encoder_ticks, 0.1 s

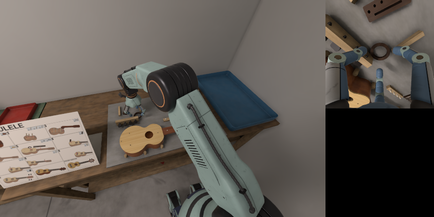R joints -22 44 72 -4 56 94, 554 232 58, 0 0 -100, 35 -94 0, 64, tips 0 -40 147, 35 20 147, -35 20 146. Torso joints 263. Base. Camera 48 190 667, 62 -16 -77, -26 -97 0
1795,2547,2864,2002,2690,3117,64,0,-40,147,35,20,147,-35,20,146,263,0,0,2048

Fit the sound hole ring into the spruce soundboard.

1796,2554,2866,2001,2681,3118,55,0,-35,147,30,17,147,-31,18,146,263,0,0,2048
